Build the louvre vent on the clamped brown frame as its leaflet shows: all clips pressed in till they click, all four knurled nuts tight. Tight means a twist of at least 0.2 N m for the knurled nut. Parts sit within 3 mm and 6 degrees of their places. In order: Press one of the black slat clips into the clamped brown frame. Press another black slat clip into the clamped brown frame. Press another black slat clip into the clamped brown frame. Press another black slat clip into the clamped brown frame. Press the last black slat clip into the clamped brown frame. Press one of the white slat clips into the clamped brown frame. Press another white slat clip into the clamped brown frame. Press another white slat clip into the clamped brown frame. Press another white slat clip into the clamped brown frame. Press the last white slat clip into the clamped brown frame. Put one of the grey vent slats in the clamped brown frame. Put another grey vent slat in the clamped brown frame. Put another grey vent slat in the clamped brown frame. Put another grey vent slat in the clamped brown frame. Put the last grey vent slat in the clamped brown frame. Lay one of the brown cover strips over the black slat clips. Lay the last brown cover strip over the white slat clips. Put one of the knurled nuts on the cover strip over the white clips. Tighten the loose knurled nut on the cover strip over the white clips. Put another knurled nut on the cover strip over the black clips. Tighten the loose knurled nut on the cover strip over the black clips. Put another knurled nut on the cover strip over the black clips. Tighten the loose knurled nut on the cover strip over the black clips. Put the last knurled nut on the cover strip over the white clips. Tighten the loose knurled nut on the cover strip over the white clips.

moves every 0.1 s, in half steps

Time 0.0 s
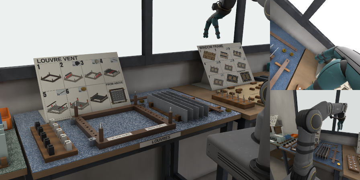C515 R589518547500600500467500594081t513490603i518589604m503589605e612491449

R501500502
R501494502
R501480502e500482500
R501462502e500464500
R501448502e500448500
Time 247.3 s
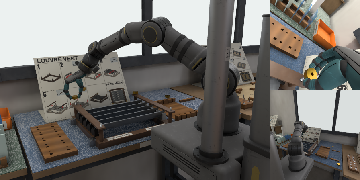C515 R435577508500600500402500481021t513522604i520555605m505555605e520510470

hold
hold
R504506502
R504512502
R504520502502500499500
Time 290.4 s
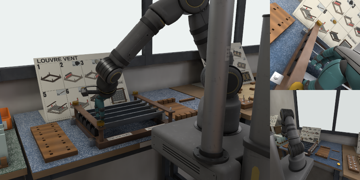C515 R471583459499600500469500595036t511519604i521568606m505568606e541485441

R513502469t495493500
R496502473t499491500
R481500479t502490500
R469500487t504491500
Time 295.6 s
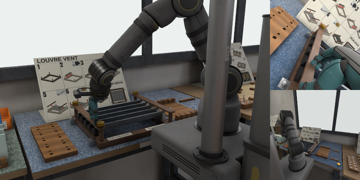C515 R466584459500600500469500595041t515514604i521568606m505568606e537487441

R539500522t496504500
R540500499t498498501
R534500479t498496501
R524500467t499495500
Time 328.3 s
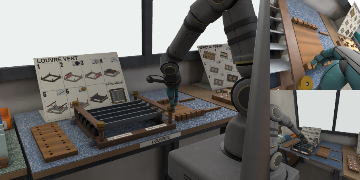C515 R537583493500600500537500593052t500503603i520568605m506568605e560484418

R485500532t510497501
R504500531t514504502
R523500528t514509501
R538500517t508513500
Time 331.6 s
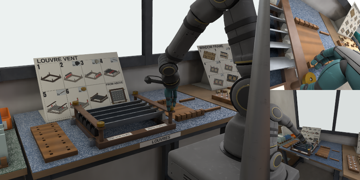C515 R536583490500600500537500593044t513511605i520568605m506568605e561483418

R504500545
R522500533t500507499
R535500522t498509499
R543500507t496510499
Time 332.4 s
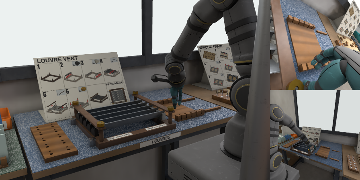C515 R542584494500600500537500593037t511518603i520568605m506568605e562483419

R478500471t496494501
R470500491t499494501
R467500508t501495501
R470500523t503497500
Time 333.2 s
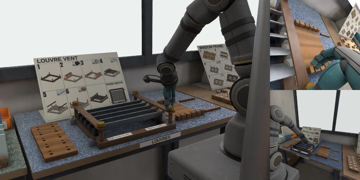C515 R535584495500600500537500593054t512501604i520568605m506568605e559485421

R539500522t504515500
R547500505t499513499
R543500485t496509499
R528500467t494504500
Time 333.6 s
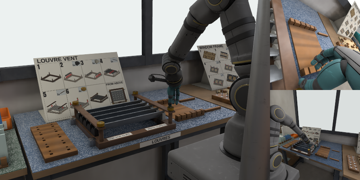C515 R541584498500600500537500593037t520518604i520568605m506568605e561484421

R510500457t492498500
R490500461t493495501
R477502470t494490501
R468500478t497489501
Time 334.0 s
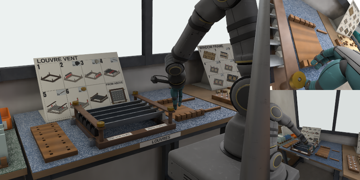C515 R541584491500600501537500593035t510521603i520568605m506568605e563483417

R463496481t500488501
R470484484t503491501
R481474486t504496500
R492474491t503501500
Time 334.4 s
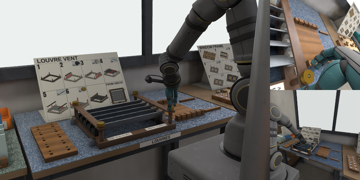C515 R536582488500600501537499593047t511508605i520568605m506568605e563482416

hold
hold
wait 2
Ri500501500m500499500
Rt500496501i498506501m499492498
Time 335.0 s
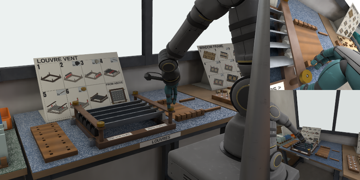C515 R535580488500600500537500593045t512510604i520568605m506567605e564482415

Rt500488501i496514501m499476483
R501500502t500482499i494517499m499471466
Rt501484498i495514498m500481467
Rm500493477
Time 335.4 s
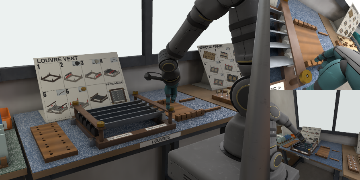C515 R535580488500600500537500593053t512496605i515584605m504540580e564482415

Rm501499490
Rm501499495
Rm500500497
R501502502500496500500t499505501i499491499m500500498
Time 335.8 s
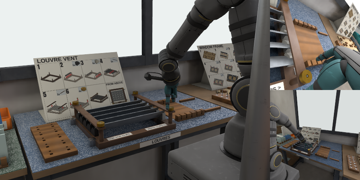C515 R535580488500600500537500593060t513490603i513588604m505537563e564482415

R501506502500488500500t500509500i499485492m500500499
R502510499500478500500t500511495i500485488
R502512499500472500500t500513488i500489488
R502514499500468500500t500511487i500497494
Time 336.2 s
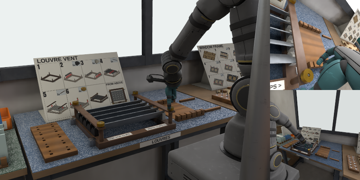C515 R536581488500600501526499597035t513506597i513569592m505537563e565482415

R502516499498470501500t500510491i500496498
R500520500498476501500t500504496
R500526500t500503499
R500524500500494500500t500504499i501494499m500500499
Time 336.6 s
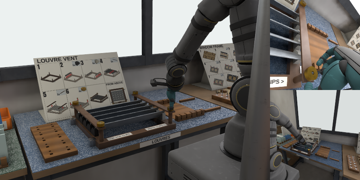C515 R536585487500600500513500599027t513512591i513566591m505537563e565482415

R501516502t500501500i500498500m500499500
Rt500504500i500495500
Ri500496501
Ri501495500
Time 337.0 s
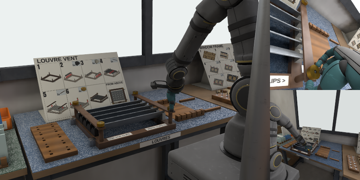C515 R536586487500600500513500599019t513516591i514560592m505536563e564482416

Rt501502500i501495500m500501500
Rt501503500i501495500
R500500500t501504500i499500500
Rt500504500i499501500
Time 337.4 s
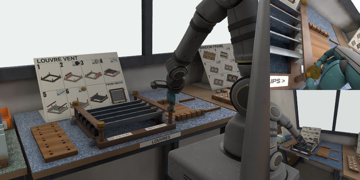C515 R536586488500600500513500599015t514520591i514558592m505537562e564482416

Rt500504500
Rt500503500
Rt500503500
Rt500501499i500498499
Rt501507497i502490496m500500498
Rt501513494i503484493m500500497
Rt502517492i504482491
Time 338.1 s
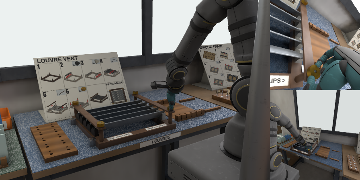C515 R536586487500600500513500599011t514523590i515557591m505537560e564482416

R501498502500514500500m500500497
R498500501500542500500t502518491i501482490
R494500502500568500500t504518491m500500497
R495500503500584500500
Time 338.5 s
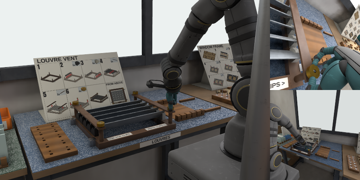C515 R536586487500600500536500593010t511524590i521556592m505537557e562483417

R497500502500590500500
R498500501500592500500t507518491m500500498
R498500501500592500500
R498500501500592500500
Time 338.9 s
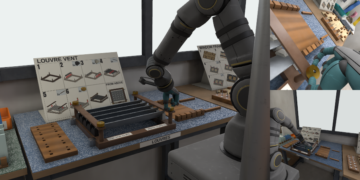C515 R536586487500600500577500564010t511524591i521556592m505537555e554487422

R498500504500576500500t508518490m500500498
R499500503500550500500
hold
Rt509519490i497482489m500501499
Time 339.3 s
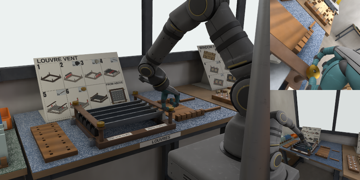C515 R535586487500600500591500541010t511524590i521556592m505537553e549490425

hold
hold
R502500499500536500500t509519490i501483491
R502500499500564500500
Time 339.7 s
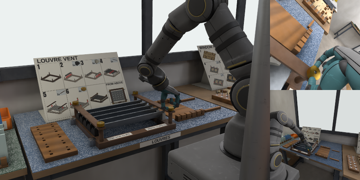C515 R535586488500600501594500533012t512523591i515557592m505538553e549490426

R500500500500562500500
hold
R502500499498516501500
Rt510520490
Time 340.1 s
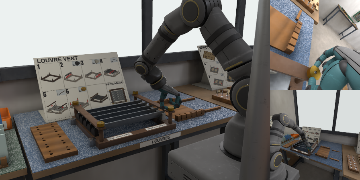C515 R535586488500600500599500512012t511523591i516557592m505538553e546494429

hold
R502500499500504500500
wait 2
Rt511520489
R502500499500520500500
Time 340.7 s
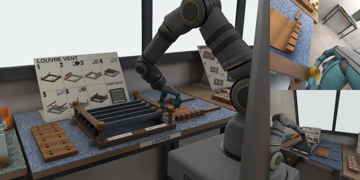C515 R535586488500600500599500512012t512523591i516557592m505538553e546494429

R502500499500552500500
R500500500500564500500
R501500497498550501500
Rt504519491
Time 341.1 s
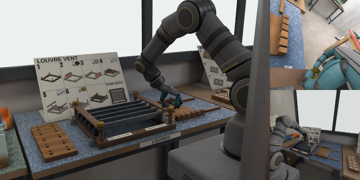C515 R536586489500600500599500483002t524531587i515554591m505538553e544497433

Rt494515493i502482490
Rt493508498i503483490
Rt493504501
R492500491500500500500t496503499i502484490
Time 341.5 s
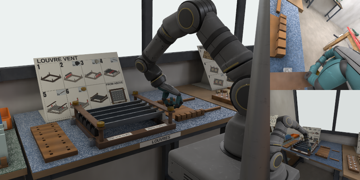C515 R537586489500600500598500481000t522539584i515551591m505538553e544497434

Rt496497503i501491494m500499502
Rt494485507i500504499m500498506
Rt494476507i498514500m500500507
Rt492474506i498516500m500501506
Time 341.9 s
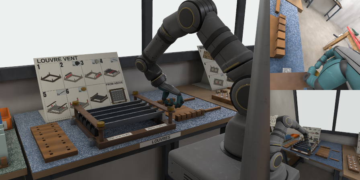C515 R537586489500600500598500480003t523533587i514559591m505537559e544497434

Rt491471504i498511500m500500505
Rt487474502
Rt491488500
R501500502t498501499i500499500
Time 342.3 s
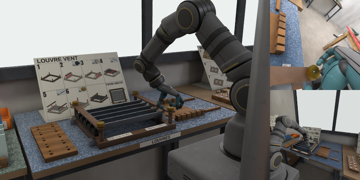C515 R535586487500600500598500481032t512507591i513566591m505536563e544497433

Rt502505499
Rt503505499
hold
hold
hold
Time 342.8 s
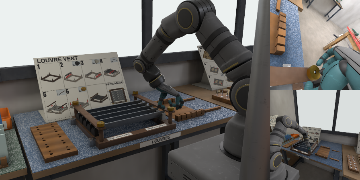C515 R535586488500600500598500481026t514513590i513565591m505536563e544498433

hold
R503500501
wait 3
R502498499500488500500
R502498499500476500500t499501500i500498500
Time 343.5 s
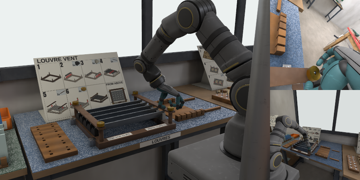C515 R536586487500600500599500484025t514513590i513565591m505536563e544497433

R502498499500476500500t500503500i501495500
Rt500503500
Rt500503500i500495500
Rt500503500i500495500
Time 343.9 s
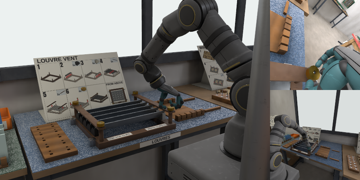C515 R536586487500600500600500492019t514516590i514560591m505536563e544496432

hold
Rt500503500i500496500
Rt501504500i501496500
Ri500500501
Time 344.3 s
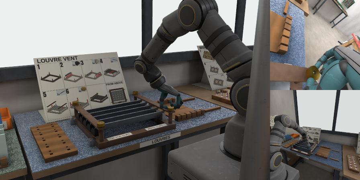C515 R536586487500600500600500492014t514520590i515556592m505536563e544496432

Rt500499500i500499500
Rt500506498i501493496m500500498
Rt501513495i503486492m500500497
R500500500500504500500t502518493i504483490
R501498502500528500500i503483491m500500497
R501500502500554500500t502518492i504482490m500500497
R501500502500574500500
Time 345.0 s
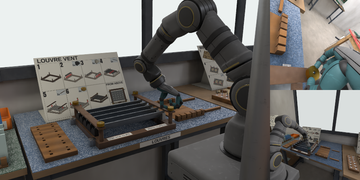C515 R536586487500600500599500485012t513521590i515555591m505537559e544497433

R501500502500576500500t504518492m500500497
R499500498500558500500
hold
Rt510518491m500500498
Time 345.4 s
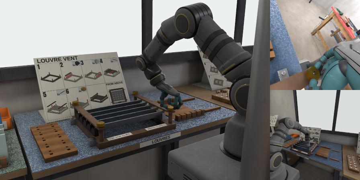C515 R536586487500600501586500449011t509522591i514555591m505537556e543501437

hold
hold
R502500503498522501500i504482490m500501498
R502500503498540501500
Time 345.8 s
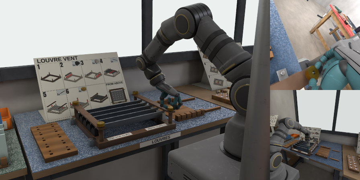C515 R535586487500600501584501446011t509522591i514555591m505537554e543501438

R502500503499540498500
hold
Rt511518490
hold
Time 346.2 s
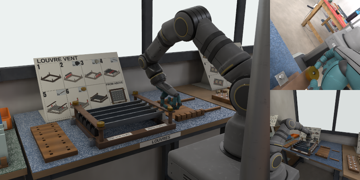C515 R535586487500600500574500433011t507522591i514555592m505538552e543503440

hold
Rt507510496i502490496
Rt500499500i500499500
Ri500501500
R502502503t499498500i499502500
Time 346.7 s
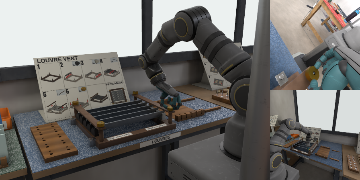C515 R536586487501600500574500433012t506522591i515555592m505538552e543503440

Rt500497500i499503500
Rt500497500i500503500
Rt503492501i499508500m500499504
Rt505495500m500500505
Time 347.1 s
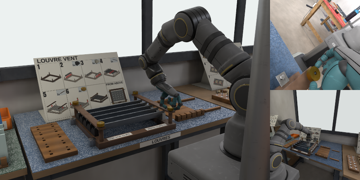C515 R536586488501600500573500432019t506517591i514560592m505537553e543503440

Rt505497499m500500506
Rt505499499m500500505
R500492500m500500504
R500480500t502500500m500500503
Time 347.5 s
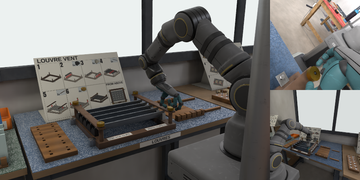C515 R536586488501600500573500432024t512514590i513565592m505537560e543503440

R503458501t500495501i499505500
R506430501t500490507i500509506
R516406502
R531388503i500506504
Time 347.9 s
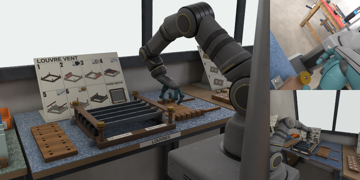C515 R536577488500600500573500432037t513506596i513573597m505537562e545500438

R547382505t500497501
R554386505i500501501
R548404504
R537428501
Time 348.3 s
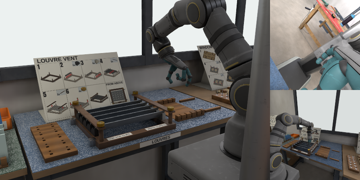C515 R543560488500600500573500432041t513503597i513576598m505537562e551493433

R523454501
R513476501500500500500
hold
hold
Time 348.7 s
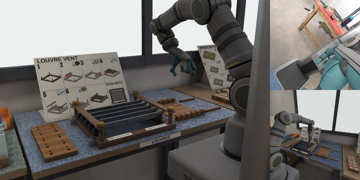C515 R547552488500600500573500432041t513503597i513575599m505537562e553491432

R501500502
hold
hold
hold
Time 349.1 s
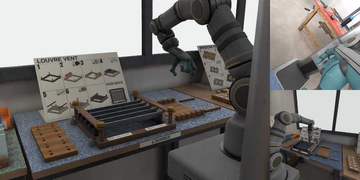C515 R547552488500600500573500432041t513503597i513575599m505537562e553491432

hold
hold
hold
hold
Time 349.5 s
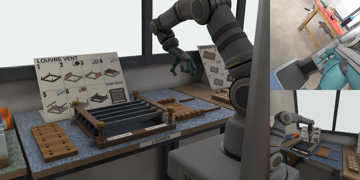C515 R547552488500600500573500432041t513503597i513575599m505537562e553491432

done
